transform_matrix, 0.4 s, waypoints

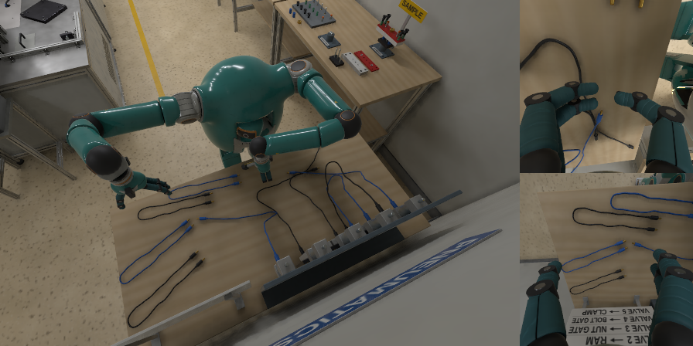R 315 -463 256, 0 0 -100, 0 100 0, 126, tips 0 -75 146, 12 74 147, -12 74 147. L 291 -21 71, -7 14 -99, -99 13 9, 20, tips 0 19 130, 12 -18 131, -12 -18 131. Base. Camera 722 -247 974, -42 20 -88, 40 92 2
right matrix: -1.000 0.000 0.001 0.315 0.000 1.000 -0.002 -0.463 -0.001 -0.002 -1.000 0.256; gripper: 0.126; thumb: 0.000 -0.075 0.146; index: 0.012 0.074 0.147; middle: -0.012 0.074 0.147
left matrix: -0.141 -0.988 -0.068 0.291 -0.981 0.130 0.142 -0.021 -0.132 0.086 -0.988 0.071; gripper: 0.020; thumb: 0.000 0.019 0.130; index: 0.012 -0.018 0.131; middle: -0.012 -0.018 0.131
base: 0.000 0.000 0.000

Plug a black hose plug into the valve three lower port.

right matrix: -1.000 0.000 0.001 0.315 0.000 1.000 0.000 -0.464 -0.001 0.000 -1.000 0.256
left matrix: -0.141 -0.988 -0.068 0.291 -0.981 0.130 0.144 -0.022 -0.134 0.087 -0.987 0.071
base: 0.002 -0.036 0.000
